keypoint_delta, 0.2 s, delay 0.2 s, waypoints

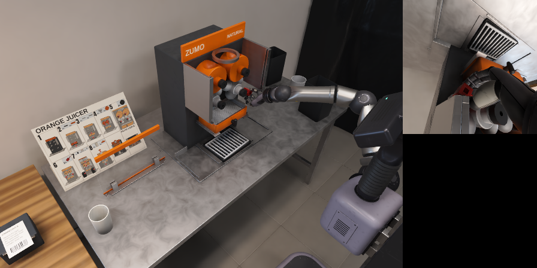R 224 796 1151, -46 2 89, -44 86 -25, 21, tips 13 22 104, 20 55 105, 6 55 105, -9 36 47. Base. Camera 1775, 0 68 74, 100 0 0

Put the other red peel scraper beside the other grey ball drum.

R492500510493512495506487503t502521493i499489497m499489496r500499501 B500500500
